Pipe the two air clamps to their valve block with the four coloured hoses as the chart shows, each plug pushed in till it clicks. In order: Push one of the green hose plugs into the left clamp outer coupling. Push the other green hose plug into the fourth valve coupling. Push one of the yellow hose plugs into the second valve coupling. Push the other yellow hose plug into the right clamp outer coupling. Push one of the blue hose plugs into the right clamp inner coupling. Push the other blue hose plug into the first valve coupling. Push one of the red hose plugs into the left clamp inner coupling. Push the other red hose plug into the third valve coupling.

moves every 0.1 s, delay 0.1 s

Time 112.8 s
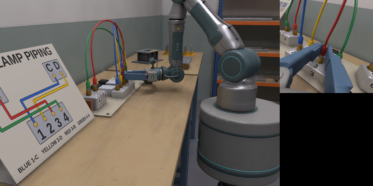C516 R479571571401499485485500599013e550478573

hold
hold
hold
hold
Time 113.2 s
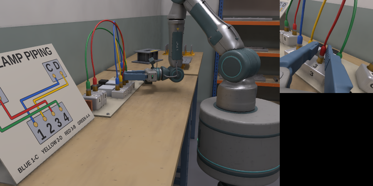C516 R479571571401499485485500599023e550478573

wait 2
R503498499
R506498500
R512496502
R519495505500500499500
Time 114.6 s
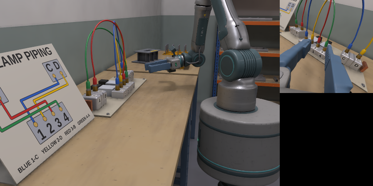C516 R510564585403517482481500598045e582463570

R511497505501499497500
R504498502
hold
hold
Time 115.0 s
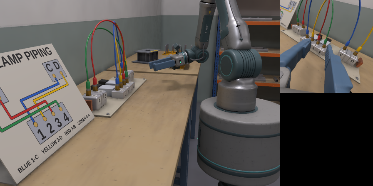C516 R513563586404519481481500598045e584461568

R501499499
hold
hold
hold
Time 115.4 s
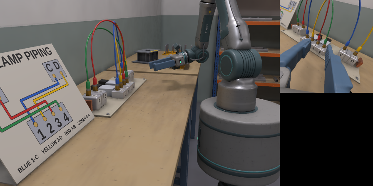C516 R513563586404519481481500598045e584462568

hold
hold
hold
hold
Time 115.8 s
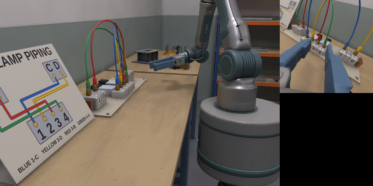C516 R513563586404519481481500598045e584462568

done
